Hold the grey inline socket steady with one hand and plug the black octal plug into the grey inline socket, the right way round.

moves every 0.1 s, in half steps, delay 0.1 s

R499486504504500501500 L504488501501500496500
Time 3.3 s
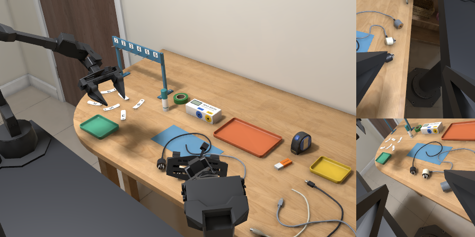C533 R497698500488543590597526500066 L433698579549557434425490435066

R504488510506494499500 L510492498501502496500
R509492519507486495500 L517496495501508496500
R515502528509476490500 L527504494503514495500
R516510536510466484500 L535510492504518497500
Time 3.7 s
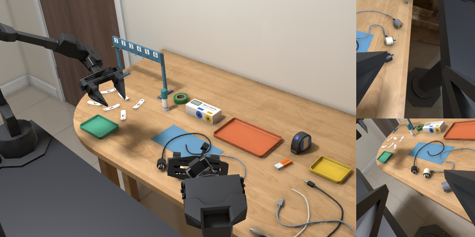C533 R498699501484542589597525505066 L434699578548557433423490437066

R515514540511458480500 L539516492504522499500
R513518540511454478500 L541520491504522499500
R513520540509454478500 L543522491504524499500
R515522540509454480500 L545524491506526499500
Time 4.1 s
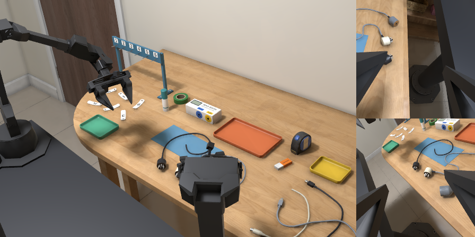C533 R500703507469541586595513528066 L439704577539559429417489445066

R515522540507454483500 L547528490506526499500
R517522540507454483500 L547530490506526499500
R516522538507454481500 L547530490504526499500
R516522538509454480500 L545528491504526499500
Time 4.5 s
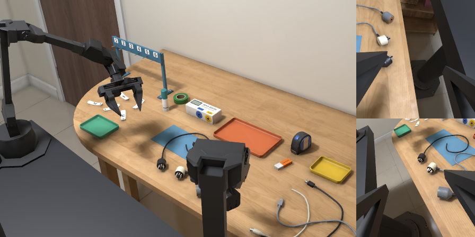C533 R502709512453544577586504551066 L445710576528561426411488456066

R518522536509454480500 L545526491504526501500
R518524536509452480500 L545524491504526501500
R520524535509454480500 L547522488504526501500
R520524537509454480500 L547522488504526501500
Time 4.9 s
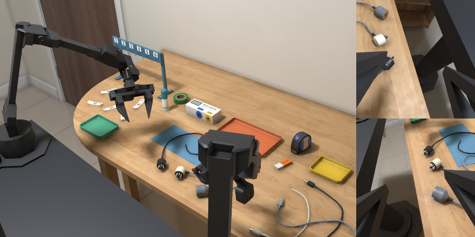C533 R503715517439547564571495571066 L451716575516563424406486468066

R520524537511454480500 L547522490504524501500
R522522537511454480500 L545522491504524501500
R518522536509452480500 L545524491504524501500
R514524534509452480500 L545524491504526501500
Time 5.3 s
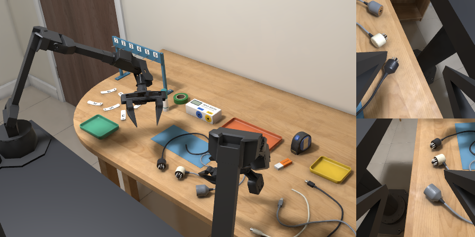C533 R506720521430552549550487586066 L457722574505565424403484480066

R512524535509452480500 L545526489504526501500
R514524534511452480500 L545524489504526501500
R512524535511452480500 L545524489504524501500
R512524535511452480500 L543520491502522502500
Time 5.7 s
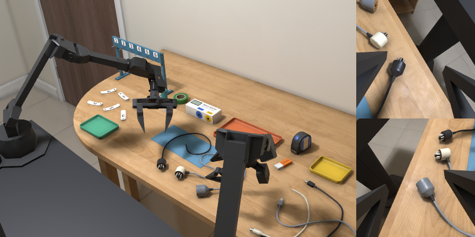C533 R508726526425558532526480595066 L463728572493566425402482493066

R511520533509456480500 L539514492502520500500
R509516531509460482500 L534510495502518500500
R506506525508468487500 L528502495
R503498520
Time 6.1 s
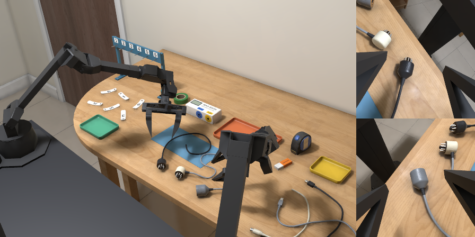C533 R510731529425564518503477597066 L467733572484566427402479502066

L513488496501504496500
hold
R500484510506498499493 L508484497501502496490
R491498510506498497500 L503500495503502495500
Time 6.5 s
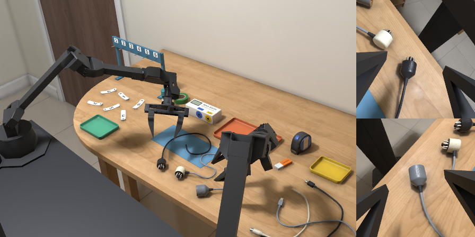C533 R510732530425565515499477597059 L468733572483566427402479504056

R481520509505500493500 L497524494508502497500
R469542511505504491500 L491552493512500498500
R460558513504506487500 L487572492516500501500
R460558515506506489500 L487572492516502501500
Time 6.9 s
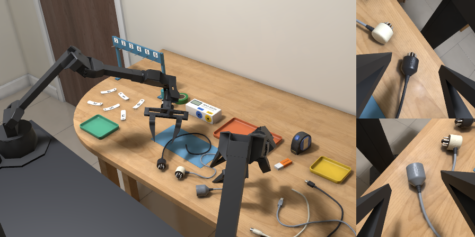C533 R507738531428567517500476597059 L466741572483570431402479502056

R466550516506504489500 L491562493516502499500
R476532514 L495542495
R487514510505502495500 L499522496
hold
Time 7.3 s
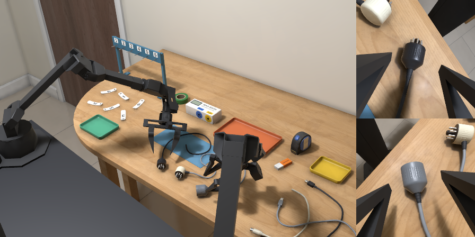C533 R503746532432571519501475597059 L465750571482574435403477501056

hold
R497490507504500499497 L503494495502502498497
R500496512504500501500 L503502493
R503504516507500503497 L502512489502504498496
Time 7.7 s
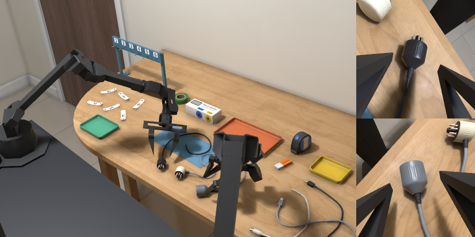C533 R503747532432571520502475597056 L465751572482575436403477500053

R499514518 L502518486
R495514521507500503495 L501520484501504496495
R495512521 L501516484
R493506521506500501495 L503510483501502496495
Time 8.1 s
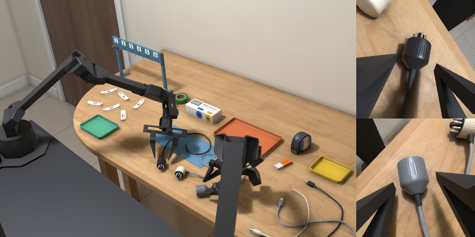C533 R503752533431570520502475597048 L464755570482575437403477501045

R493498519 L504504487
R493492517 L504498489
hold
L505492493
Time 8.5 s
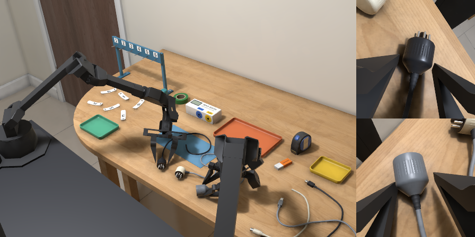C533 R502754534431569520502475597043 L464757569482576437403478501040

hold
R498484514506500499460 L505490493498500498460
R498484514506500499460
R498482514506500499466
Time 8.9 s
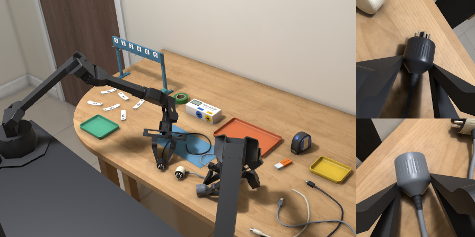C533 R502754534431569520503474597034 L464757569482575437403477501031

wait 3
R502454514506506499500 L518462487499490496500
R509430515504514499500 L528436475499478494500
R510418513502524500500 L536424462499466494500
R512414514504530499500 L543418450499458492500
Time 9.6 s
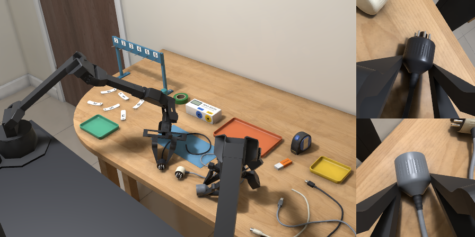C533 R502752533431570521506476597034 L465756568485575435403475495031

R514430510502534500500 L541430443499454492500
R515446506500536500500 L541444441497452494500
R515454506500536502500 L541452443497450494500
R515456506500536502500 L543456442497450494500
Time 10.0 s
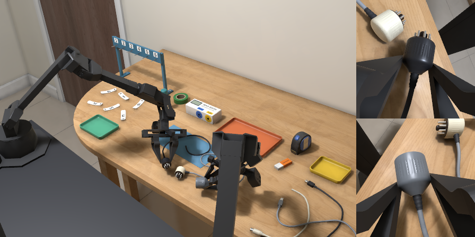C533 R503747533436570530522480595034 L469751560500575433408475471031

R513456506500536500500 L544456444497450494500
R511456504500536500500 L541456443497450494500
R509458505500534500500 L541454443497450494500
R505460505502530500500 L539454443495450495500
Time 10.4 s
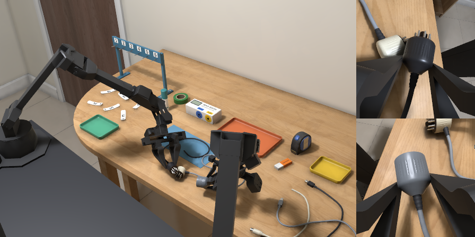C533 R505746532442571539540484590034 L473750552517574435419473447031

R503462506502524500500 L539454443495450495500
R501462508504518499500 L540456445495450495500
R502462510504512501500 L544454446497452494500
L547456450497454494500
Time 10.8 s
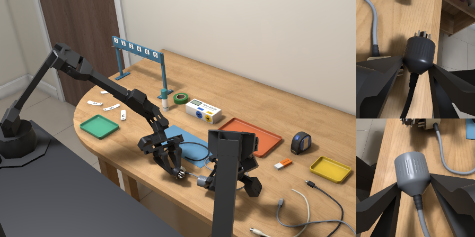C533 R505745531447572544551486585034 L478749544533574441437471428031

L552464457497460494500
L551474465497468494500
R500464512508502499500 L543478477499480494500
L534480486
